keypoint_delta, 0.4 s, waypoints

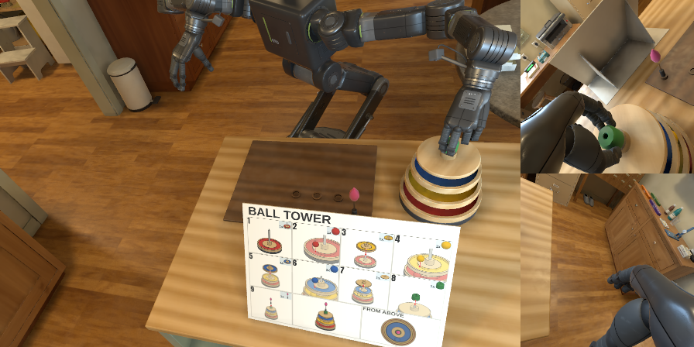R -325 623 1021, 0 100 0, -75 0 -66, 96, tips 15 -12 123, 21 106 124, 4 106 125, -13 107 122, -28 104 102. L 327 679 646, 0 100 0, 56 0 83, 26, tips 16 -26 124, 24 -66 126, 6 -67 125, -10 -41 57, -22 -41 51. Base. Camera 885, -14 73 67, 98 19 0

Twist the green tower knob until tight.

R500500499499501501499501501 L499499499506501502496501499t500502500i500498500m500497500r501500500l501501501 B500500500
